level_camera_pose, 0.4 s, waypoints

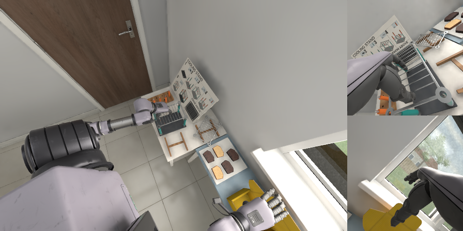R 339 594 -83, 65 74 16, 66 -65 37, 96, tips 15 -12 123, 26 105 124, 5 106 125, -16 106 122, -40 102 103. L -64 776 369, 2 100 2, -89 3 -46, 44, tips 14 -6 124, 24 -85 125, 5 -45 63, -12 -43 56, -28 -40 51. Base. Head 55 65. Camera 1722, 0 90 43, 100 0 0
R585648229565574516566435537096t500500500i500500500m500500500r500500500l500500500 L484694342502600502411503454044t500500500i500500500m500500500r500500500l500500500 B500500500 E500500

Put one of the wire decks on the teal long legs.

L484695342502600502411502455029t503478499i498522498l500501501 E499500
